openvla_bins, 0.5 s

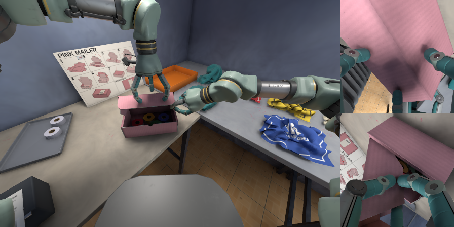R 25 -30 516, -66 21 72, -23 86 -45, 8, tips 0 -11 146, 9 4 145, -14 7 148. L -71 -72 442, 0 77 64, -14 -64 76, 87, tips 0 51 147, 45 -26 147, -45 -26 147. Base. Camera 1291, 0 -74 -67

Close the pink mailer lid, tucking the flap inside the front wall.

143 144 118 133 122 118 39 128 124 128 132 130 128 125 130 128 128 128 128 128 128 128 157 128 128 128 128 128 128 128 128 128 128 128 128
